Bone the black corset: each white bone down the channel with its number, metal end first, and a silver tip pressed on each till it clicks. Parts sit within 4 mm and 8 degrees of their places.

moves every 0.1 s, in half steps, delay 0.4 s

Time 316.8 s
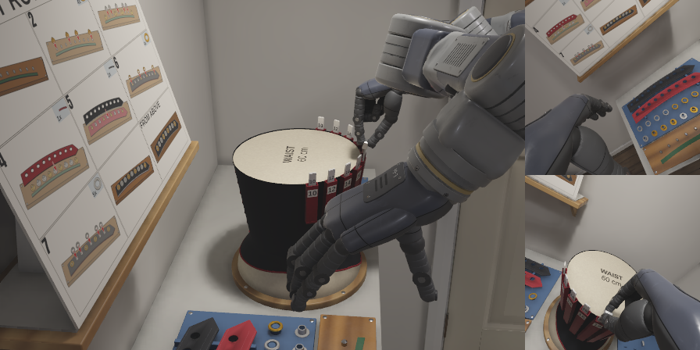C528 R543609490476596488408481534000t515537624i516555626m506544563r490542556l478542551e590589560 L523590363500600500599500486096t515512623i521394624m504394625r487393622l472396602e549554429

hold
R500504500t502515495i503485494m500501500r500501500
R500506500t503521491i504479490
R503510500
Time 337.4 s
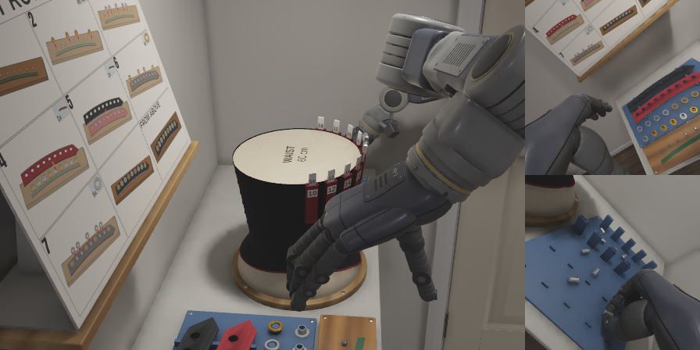C528 R545676575500600501400500497000t515537624i516555625m506543571r490540563l479539557e645604564 L523590363500600500599500486096t515512623i521394624m504394625r487393622l472396602e549554429

R501400426498496507500m500500497r500501498l500501498e525466508
R502402418498496507500e519470508
R501406413498494507500e512472508
R503408412498494507500m500501498r499501499l500501499e505474509
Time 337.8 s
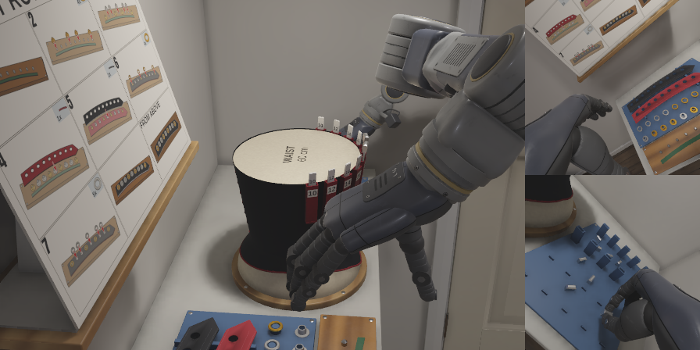C528 R545667573499600501400499496000t516537624i517555626m507543567r491540559l479540553e647599566 L523590363500600500599500486096t515512623i521394624m504394625r487393622l472396602e549554429

R502410411496494508500e495476509
R502410411496496508500
R502410408498496507500t501509497m500501500r500502499
R502412408497494505500
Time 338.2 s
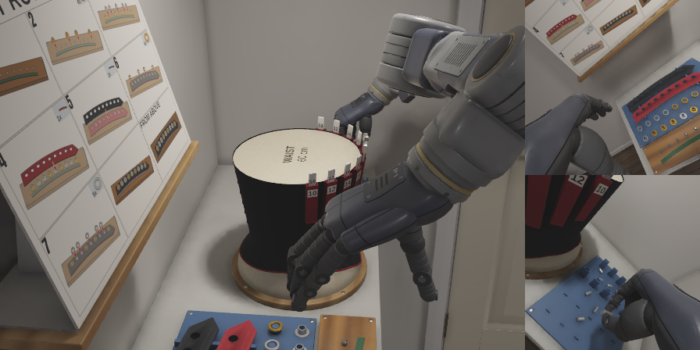C528 R545646556494600500400494493000t516537624i517555626m507543564r491541557l479541552e652592568 L523590363500600500599500486096t515512623i521394624m504394625r487393622l472396602e549554429

R500412409497494505500e451468522
R502414408498494507500e436462519
R501418406496494508500e425460515
R500430409496496508500e419460512
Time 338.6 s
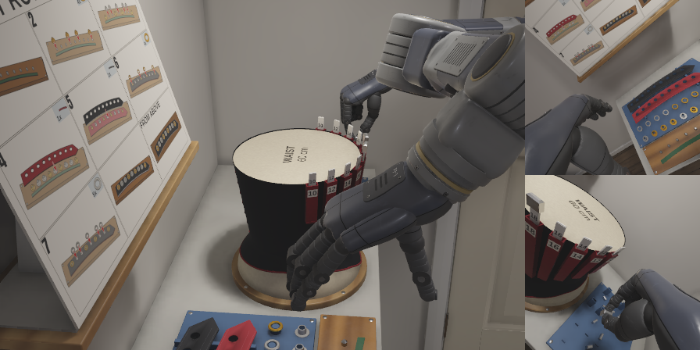C528 R545629539488599498401488490000t516537624i517555626m507544563r490541557l478541551e650587570 L523590363500600500599500486096t515512623i521394624m504394625r487393622l472396602e549554429

R498468434497496505500
R496504464
R499512486498498501500
hold
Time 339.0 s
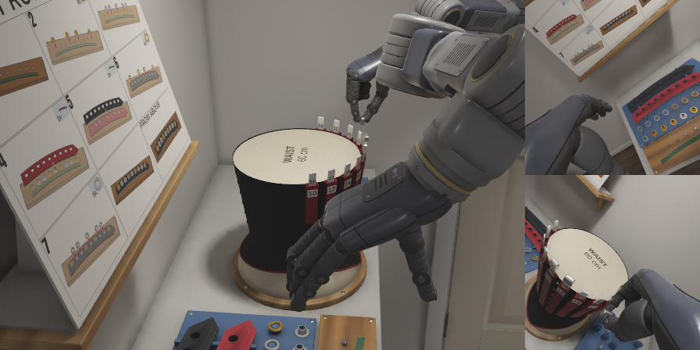C528 R545608517483598496403482486000t516537624i517555626m507545563r490543556l478541551e637579574 L523590363500600500599500486096t515512623i521394624m504394625r487393622l472396602e549554429

hold
hold
R500506500500504503500
R500512500501506507500
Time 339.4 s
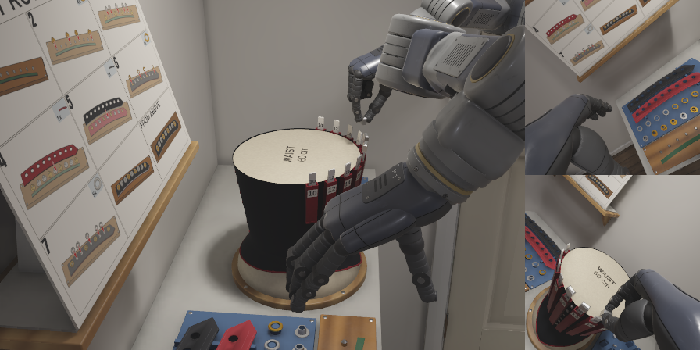C528 R544605507481598494403480484000t516537624i517555626m507545563r490543556l478541551e628578575 L523590363500600500599500486096t515512623i521394624m504394625r487393622l472396602e549554429

R500516500501508507500
R502514499501508507500
R502510499t502509497
R502508499
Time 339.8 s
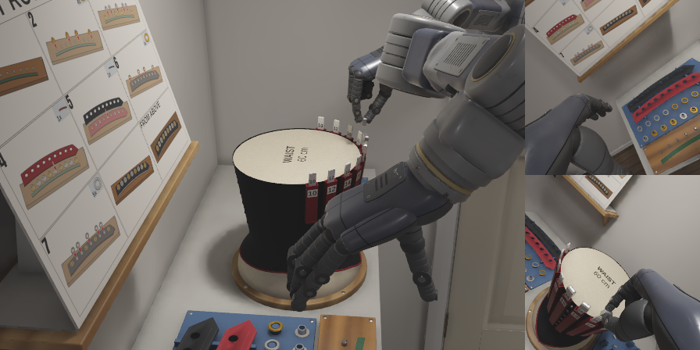C528 R544606507480598494403479485000t516537624i517555626m507545563r490543556l478541551e628579575 L523590363500600500599500486096t515512623i521394624m504394625r487393622l472396602e549554429

R502506499
R500504497
hold
R502500499
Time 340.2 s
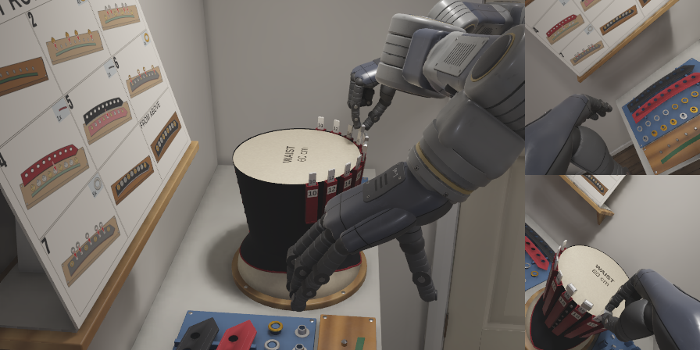C528 R544609507475597496404474489000t516537624i517555626m507545563r490543556l478541551e629583574 L523590363500600500599500486096t515512623i521394624m504394625r487393622l472396602e549554429

hold
hold
hold
hold
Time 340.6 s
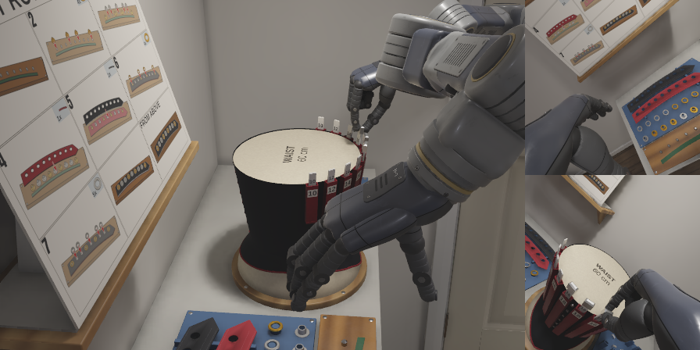C528 R543610507475597496404474489000t516538624i517555626m507545563r490543556l478541551e629584574 L523590363500600500599500486096t515512623i521394624m504394625r487393622l472396602e549554429

hold
hold
hold
hold
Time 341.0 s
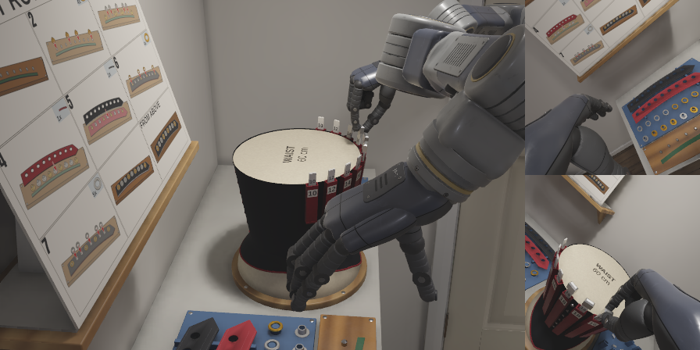C528 R543610507475597496404475489000t516538624i517555626m507545563r490543556l478541551e629584574 L523590363500600500599500486096t515512623i521394624m504394625r487393622l472396602e549554429

hold
hold
R502502499
R502504499t503514495i502485494l500500501
